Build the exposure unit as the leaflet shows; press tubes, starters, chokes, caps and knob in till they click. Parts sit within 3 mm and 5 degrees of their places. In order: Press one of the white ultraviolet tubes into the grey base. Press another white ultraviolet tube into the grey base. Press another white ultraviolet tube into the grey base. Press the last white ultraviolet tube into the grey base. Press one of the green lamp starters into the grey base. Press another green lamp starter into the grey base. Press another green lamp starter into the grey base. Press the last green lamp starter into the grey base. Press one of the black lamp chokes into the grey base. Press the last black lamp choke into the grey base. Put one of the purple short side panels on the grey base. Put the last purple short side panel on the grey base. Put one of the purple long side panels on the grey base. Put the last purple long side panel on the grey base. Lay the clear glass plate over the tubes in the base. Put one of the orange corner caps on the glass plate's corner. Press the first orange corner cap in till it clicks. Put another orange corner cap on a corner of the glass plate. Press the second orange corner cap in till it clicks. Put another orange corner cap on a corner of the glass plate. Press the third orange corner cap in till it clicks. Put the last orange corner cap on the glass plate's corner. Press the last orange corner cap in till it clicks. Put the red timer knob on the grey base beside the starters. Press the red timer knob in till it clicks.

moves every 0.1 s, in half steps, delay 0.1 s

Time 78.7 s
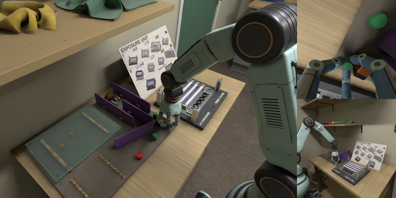C541 R527661393500600500427500568014t500488646i514508646m486508646e561536344

R500498500
R500492500
R503486503
R513484513
R525482526
R538478539
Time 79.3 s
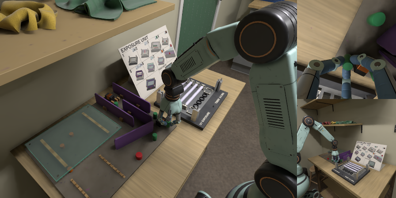C541 R527659394500600501427500568014t500488646i514508646m486508646e562535343

R549474550500498500500
R558470561
R565466569
R568468573
R571472573499498498500
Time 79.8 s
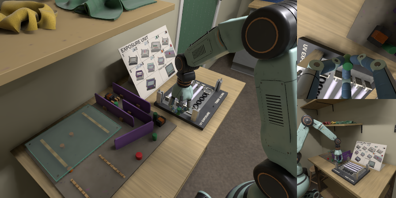C541 R540652407500600500426500567014t500488646i514508646m486508646e567535346

R574482577
R574492577
R575504575502498499500
R578514573
R575520568i475486483
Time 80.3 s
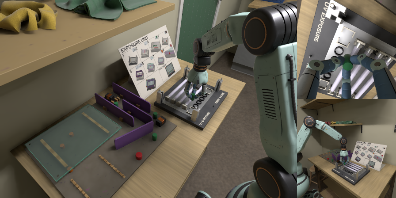C541 R562647429500600499425501566014t500488646i514508646m486508646e572539357

R567522562
R557522554
R549520543
R534516529502498499500
R524512519
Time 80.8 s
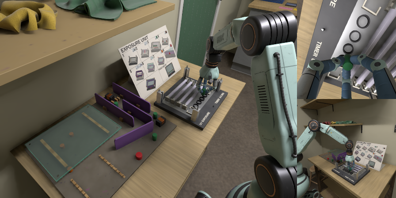C541 R579652445501600499425501566014t500488646i514509646m486508646e578547370

R512506511
hold
R500500500502500499500
hold
hold
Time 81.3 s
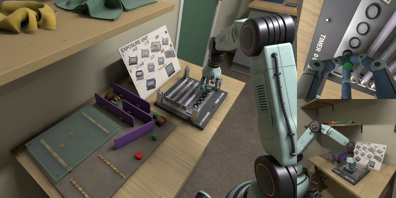C541 R582654448501600500424501565014t500488646i514509646m486508646e579549373

R499504498503500500500
R500506497504500502500
R500506497
R500506500
R498506501
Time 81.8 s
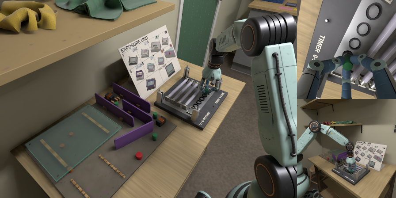C541 R582655447501600502424499565014t500488646i514509646m486508646e579548372

R500508500
R502510499
R500510500
R500508500
Rt500518489i474486482m526487482
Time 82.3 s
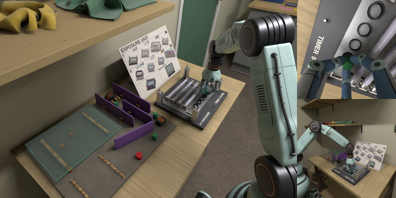C541 R582657447501600502424499565014t500488646i514509646m486508646e579549373

hold
hold
R500508500t500526482i465481470m535481470
R500512500t500530478i462478464m539479464
R499516498t500530478i462478463m539479463
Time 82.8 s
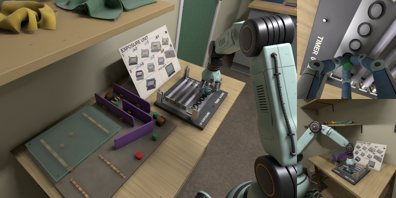C541 R582658447501600502424499565013t500488645i514509645m486508646e579549373

R500520500
R500524500t500531477i463478465m538478464
R500528500
R499530498
R499534498
hold
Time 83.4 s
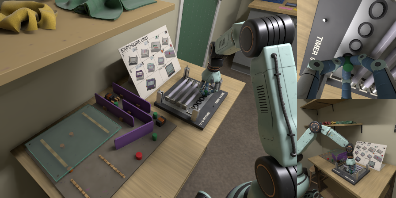C541 R582658447501600503424498565013t500489645i513509644m486508645e579550373

R499534498
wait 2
R497526500t500526483i467480474m534481473
R497516500t500521487i473483481m528484480
R499510498t500515492i479487488m522488487
R499502498t500512494i484490491m517490491
R499498498t500510495i486491493m515492492
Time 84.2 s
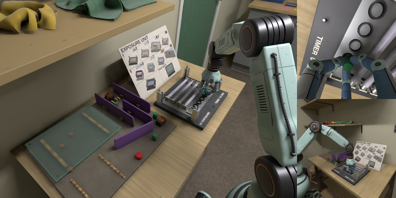C541 R582658447501600502424499565014t500488645i514509645m485508645e579550373

R500496500t500509496i488492494m513493493
R500496500t500508496i489493494m512494494
R499496498t500508497i490494495m511494495
Rt500507496m510495495
Rt500507497i491495496
Rt500505498i494496497m508496497
Rt500502499i498499499m503499499
Rt500499500i501500500m499500500
Rt500497500i503501500m497501500
Rt500495500i504502500m496502500
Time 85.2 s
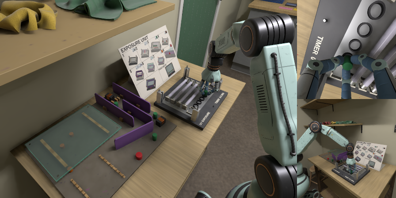C541 R582657447501600502424499565019t500486646i516510646m483509647e579549373

Rt500489500i508504500m492505499
Ri505503500m495504500
Rm498502500
hold
hold
R500498500
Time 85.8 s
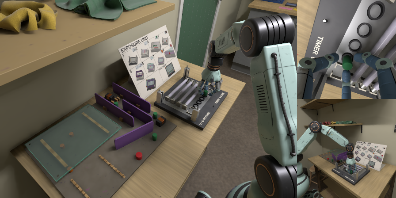C541 R582657447501600502424499565036t500474646i522513646m477513647e579549373

R500486500
R499472498
R491470495
R478476489
R461474478
